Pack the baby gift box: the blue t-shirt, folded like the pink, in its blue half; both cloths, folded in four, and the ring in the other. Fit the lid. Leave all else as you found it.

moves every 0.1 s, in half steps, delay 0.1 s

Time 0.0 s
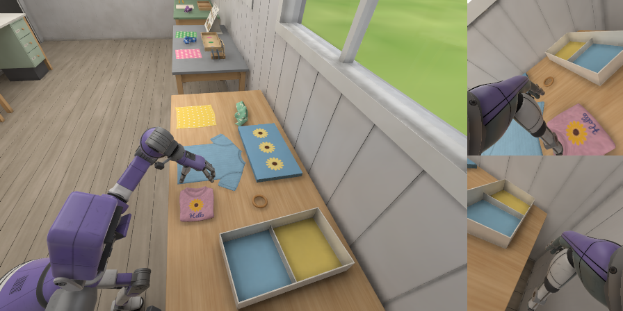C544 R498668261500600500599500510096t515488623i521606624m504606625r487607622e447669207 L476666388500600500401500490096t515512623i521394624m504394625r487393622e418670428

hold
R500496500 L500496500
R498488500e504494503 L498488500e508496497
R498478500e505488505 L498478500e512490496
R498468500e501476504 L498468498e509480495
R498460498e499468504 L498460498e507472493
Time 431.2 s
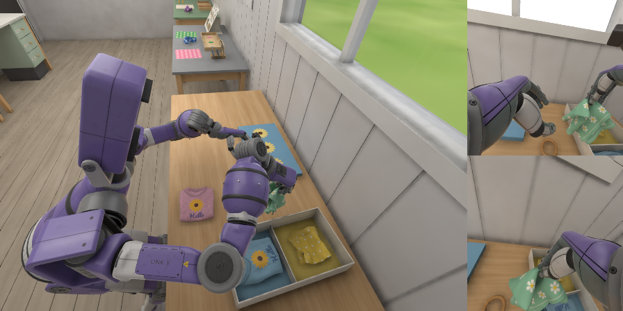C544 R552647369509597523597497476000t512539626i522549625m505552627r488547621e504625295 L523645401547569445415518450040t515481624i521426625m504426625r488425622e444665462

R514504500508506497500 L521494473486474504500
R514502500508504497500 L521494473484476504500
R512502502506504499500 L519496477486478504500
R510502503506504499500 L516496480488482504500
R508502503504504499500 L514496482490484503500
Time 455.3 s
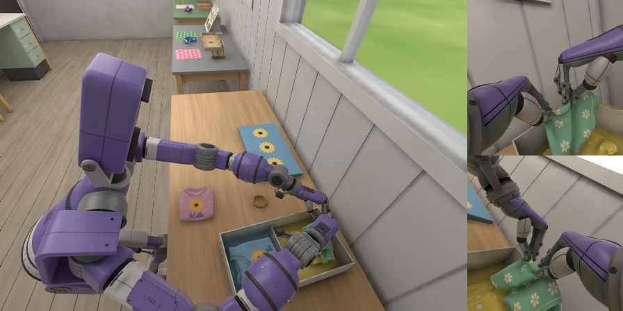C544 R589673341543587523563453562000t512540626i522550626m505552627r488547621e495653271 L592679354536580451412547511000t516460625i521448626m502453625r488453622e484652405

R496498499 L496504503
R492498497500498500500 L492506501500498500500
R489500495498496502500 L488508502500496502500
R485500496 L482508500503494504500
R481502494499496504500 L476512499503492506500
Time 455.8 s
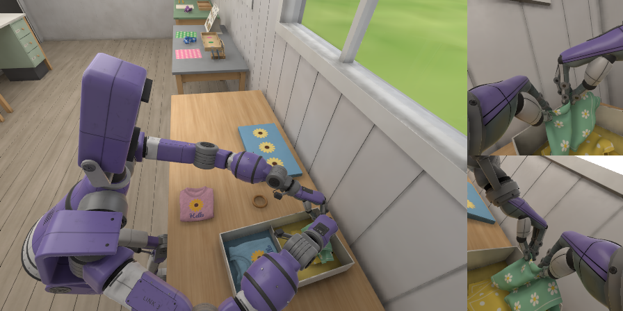C544 R588674341542588523562454563000t512540626i522550626m505552627r488547621e494653271 L590679354537580452412546510000t516460625i521448626m502453625r488453622e483653408

R479504493499494506500 L471512496503492506500e490512534
R477506493499492508500 L467512494503490506500e490516532
R475506491499490508500 L465512496503490508500
R473508491499490510500 L465512494503488510500
R473510491498490512500 L463510493505488509500
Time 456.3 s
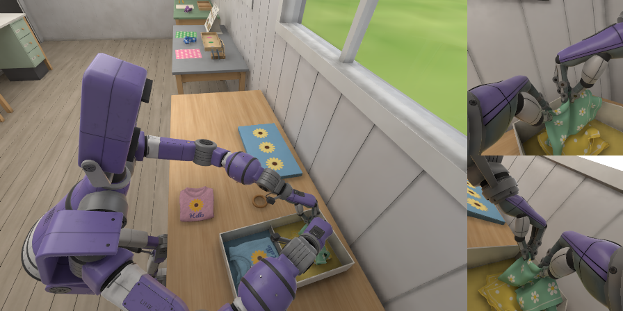C544 R582676339535590524561458568000t512540626i522550626m505552627r488547621e493653267 L582681353536583457409542504000t516460625i521448626m502453625r488453622e481656416

R475512491498490514500 L465510494506488511500
R472514489498490514500 L463510493506488511500
R474516489496492515500 L467510492506488511500
R475520491496494515500 L467512492506490513500
R475522491496494515500 L469516494506490515500
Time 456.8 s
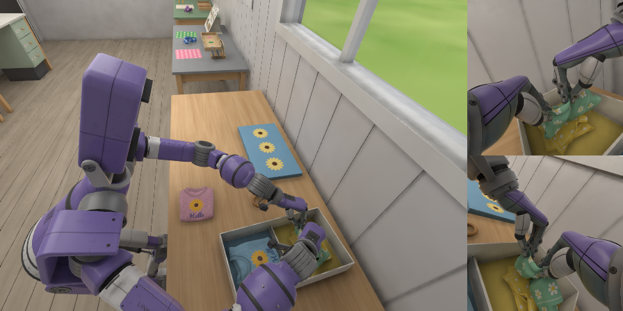C544 R575680337522595524560468573000t512540626i522550626m505552627r488547621e491653265 L573684351533588464406533495000t516460625i521447626m502453625r488453622e479660418

R475528491496494517500 L469520492504490516500
R477528491496496515500 L471520492504492514500
R479530493498496512500 L475522495504492514500
R481528492498498512500 L479520497504494512500e501496496
R485528494497498510500 L481520496504494512500
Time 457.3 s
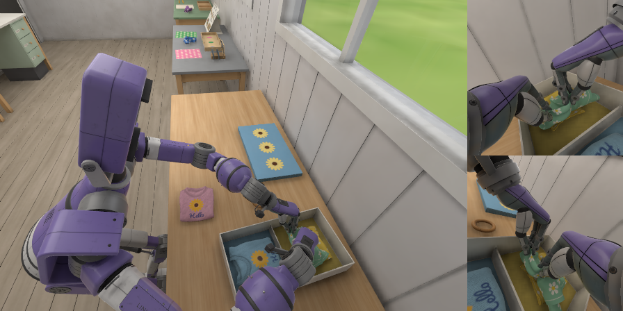C544 R568687335509597522560477576000t512540626i522550626m505552627r488547621e490655264 L565689349524592470403521488000t516460625i521447626m502453625r488453622e479662417

R489526493497500508500 L486518498501496510500
R489526495497500506500 L488520498501496508500
R491522495497502504500 L492516499501496506500
R494518497 L494514499501498504500
R496514497498502502500 L496510501
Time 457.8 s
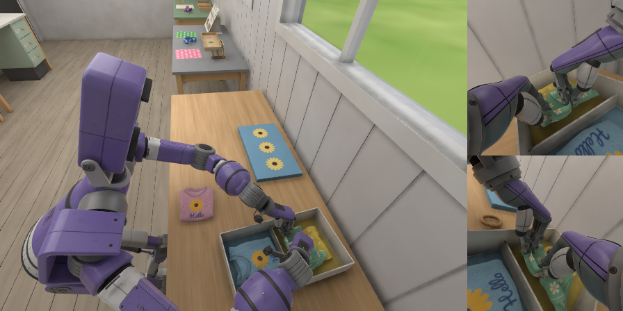C544 R566693334504598520562482576000t512540626i522550626m505552627r488547621e490656264 L561694348519594472402515485000t516460625i521447626m502453625r488453622e479662415

R497510496 L498508500500500502500
hold
R500504498
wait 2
L500498502
R500500498t505524490i498490495m499495496r499506501 Lt501479490i498514494m502502498r499493501
Rt503500498i499508500m499511500r499513501 L500496502t499501498i500495499m501487501r498484501
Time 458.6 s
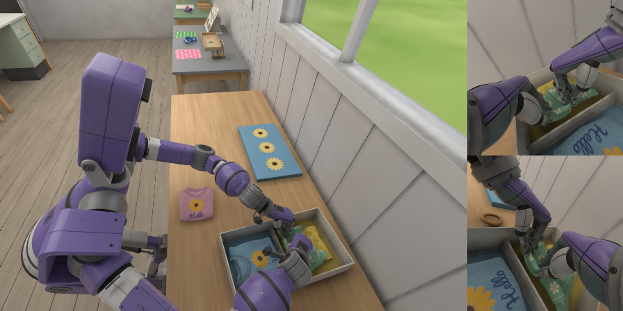C544 R565695334503598520562482576000t512540626i522550626m505552627r488547621e489657264 L561695348518594472402514485000t516460625i521447626m502453625r488453622e479663415

R500498498t502483499i500517500m500518499r499523501 Lt499517500i500482499m500476502r499475501
Rt502478500i499518500r500516500 Lt499520500i500481499m501481500r500482500
Rt501481500i499516499m500511499r501508499 Lt499518500i500484499m501487499r501490499
Rt500493500i499507500r501505499 Lt500507500i500494500m501494499
Ri500502500m500502500 Lt500501500i500499500r501499499
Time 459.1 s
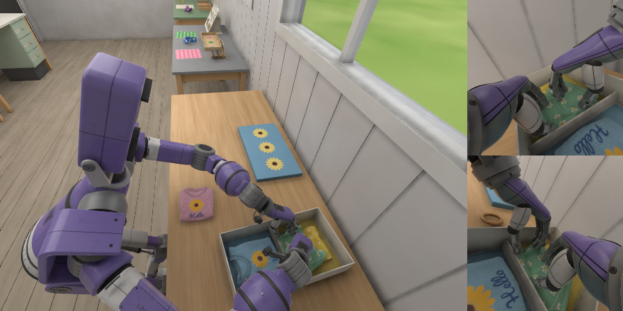C544 R565694334503598520562483576036t515521624i521572625m504571625r487569622e489656264 L561695348518594472402514485036t515479624i521427625m504430625r487428622e479663415

Rt500501500
Li500501500
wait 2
R498496500 L498496500
R496492499 L498492498
R496490499 L496490499
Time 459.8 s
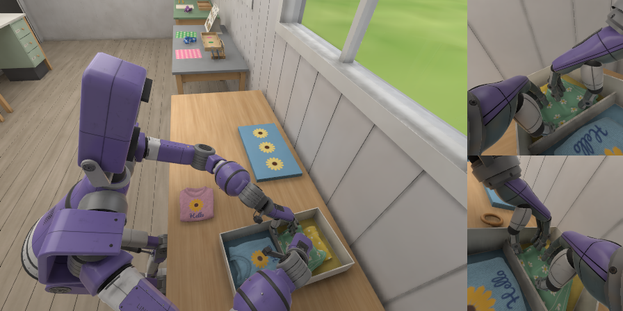C544 R565694334503598520562483576036t515521624i521572626m504572625r488572622e489656263 L561694348518594472402514485037t515479624i521428625m504427625r488427622e479663415

R496492499 L496492499
L498494500
hold
hold
hold
R500494500 L500496500t500506500i500494500m500494500r500493500
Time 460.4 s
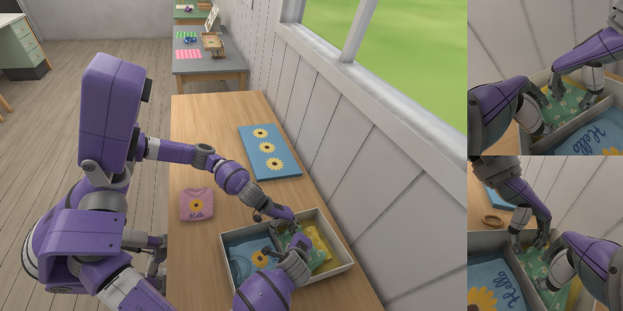C544 R564692334503598520562483576036t515521624i521572626m504572625r488572622e489656263 L560693348517594472402514485037t515479624i521428625m504427625r488427622e479662416

R500490500 L500490500t500512500i500488500m500488500r500487500
R500484498e503484496 L498482500502502502500t500517500i500484500m500484500r500486500
R500480498e503484496 L498476500502504502500t500518500i500483500m500483500r500483500
R499474496 L498470500502504502500t500515501i500484500m500483500r500483500
R497470494 L498466502502504502500t500512500i500491500r500487500
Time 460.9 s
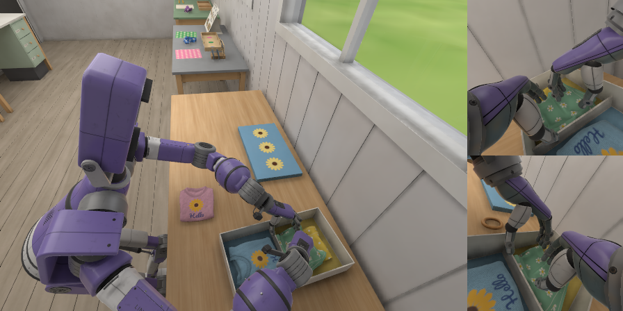C544 R564689333503598520562483576036t515521624i521572626m504572625r488572622e489653262 L560688348516595473402513487076t515499624i521407626m504407625r488408622e480660416

R497468490 L497464504504506503500i500494500
R498466488 L495464507506508503500
R498464488 L493470507506510503500e505472509
R498466486 L493476511506510503500
R498468482 L492482517507510505500
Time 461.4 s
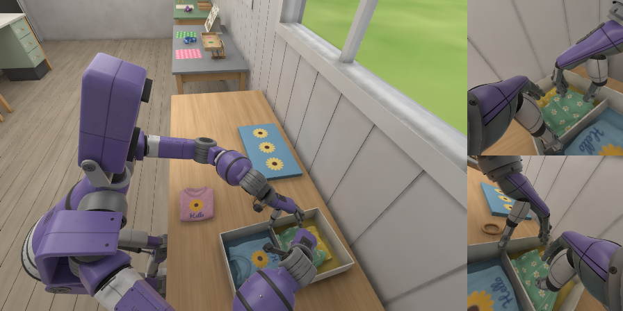C544 R564680331503598520562483576036t515521624i521572626m504572625r488572622e489650260 L558680350512596476401511494094t515508624i521398626m504399625r488398622e481654417

R495468476 L487486526509512505500
R496466470 L483488541509514505500
R495468462 L479488553511514505500
R497472458 L476490562511516505500
R496472456 L472492566511516505500
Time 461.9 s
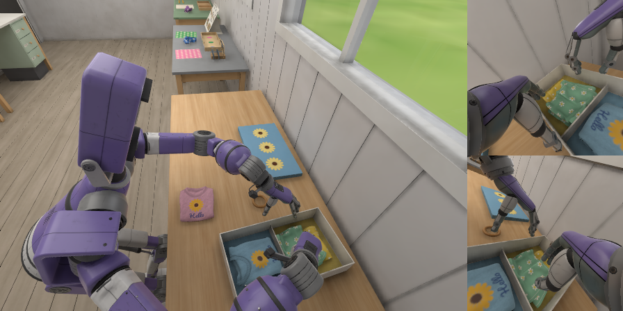C544 R562671323503598520562483576036t515521624i521572626m504572625r488572622e487647257 L554676360506598484401507507094t515508624i521399626m504399625r488398622e480651425

R496476454 L474496566511514505500e477490555
R494480456 L476498560510514503500e478488549
R494482456498498502500 L477504553510514503500
R495484458 L478514549508512503500
R495488460496498503500 L482526549508510503500
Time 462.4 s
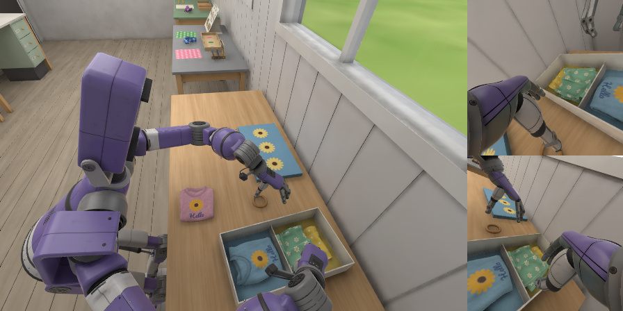C544 R561665311503598519562483577036t515521624i521572626m504572625r488572622e483644252 L547676377502600493402504521094t515508624i521399626m504399625r488398622e474649438

R495490462495498505500 L482534547508510503500
R495492462495498505500 L483538541506510503500
R495494464495498505500 L485540536504508501500
R496494470495498505500 L488538532504506501500
R497496478496498503500 L489532526504504501500
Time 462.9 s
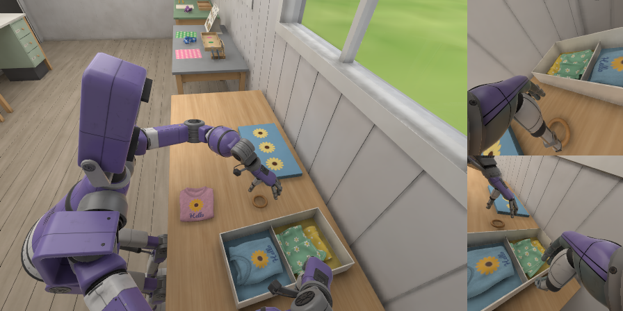C544 R559663301499599515561489578036t515521624i521572626m504572625r488572622e482642250 L543685388500600498404501529094t515508624i521399626m504399625r488398622e467653447

R498500484496498503500 L492524517502504502500
R496500486 L493518511502502500500
L497510506
R500500498
hold
